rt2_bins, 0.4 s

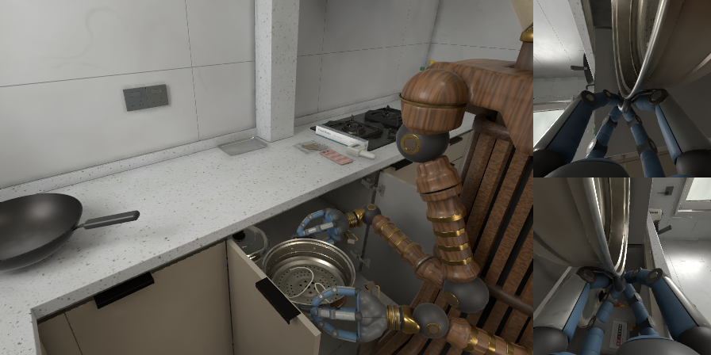R 210 -531 695, 92 -36 -13, -17 -69 70, 10, tips 0 -19 178, 18 0 178, 0 11 178, -11 0 178. L 411 -255 695, 62 -76 -17, -62 -35 -70, 11, tips 0 20 177, 19 0 178, 0 -10 178, -10 1 178. Camera 894 141 1433, -54 -70 -47, -79 61 0

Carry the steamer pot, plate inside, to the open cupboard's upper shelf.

0 128 128 99 128 128 128 255 128 128 128 128 128 128 128 128 128 128 128 128 128 128 99 128 128 128 255 128 128 128 128 128 128 128 128 128 128 128 128
